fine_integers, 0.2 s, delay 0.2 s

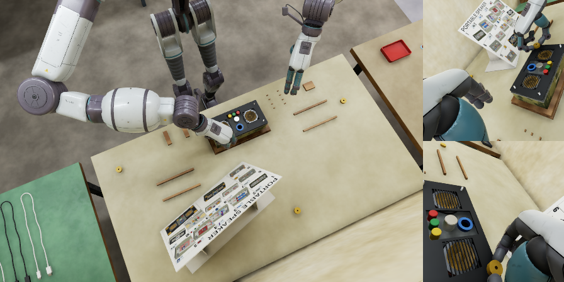R 538 -97 75, 0 -3 -100, 72 70 -2, 8, tips 23 37 133, 27 77 136, 9 55 89. L 446 242 192, 1 1 -100, -81 58 0, 119, tips 21 14 152, 29 -129 154, 6 -130 155. Base. Camera 861 -262 1185, -29 12 -95, 41 91 -1
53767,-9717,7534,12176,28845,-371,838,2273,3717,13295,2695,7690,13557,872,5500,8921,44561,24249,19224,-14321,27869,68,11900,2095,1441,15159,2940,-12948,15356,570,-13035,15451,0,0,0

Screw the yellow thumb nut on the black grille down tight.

53715,-9649,7561,12177,28838,-383,1402,1834,3469,13314,3178,8093,13568,873,5500,8934,44570,24284,19228,-14320,27866,66,11900,2104,1477,15180,2937,-12962,15387,572,-13053,15449,-3,-5,0
